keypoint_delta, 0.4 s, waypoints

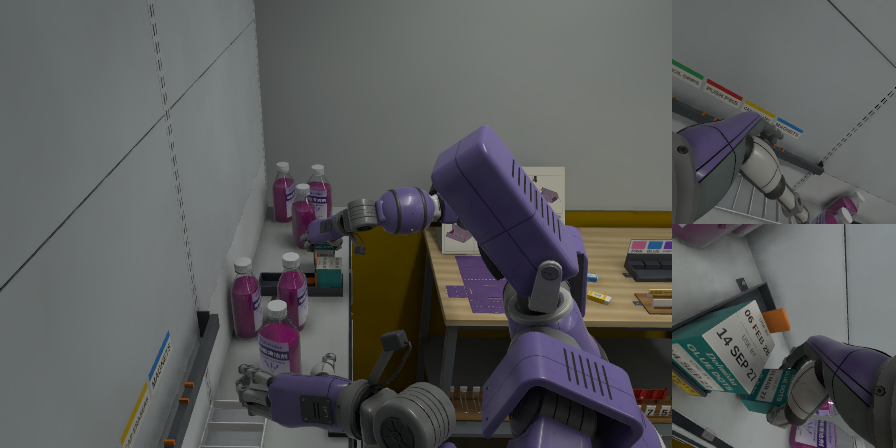R -38 799 1346, 3 77 63, -100 -1 6, 53, tips 15 12 124, 24 80 125, 6 80 125, -10 41 58. L -68 536 582, -24 39 89, 97 1 26, 96, tips 15 12 123, 21 -106 124, 4 -106 125, -13 -107 122. Base. Camera 873, 0 48 88, 100 1 0

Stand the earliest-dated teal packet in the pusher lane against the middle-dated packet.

R499482493486500502515500500t501511499i499494499m500494499r500501498 L500500500 B500500500
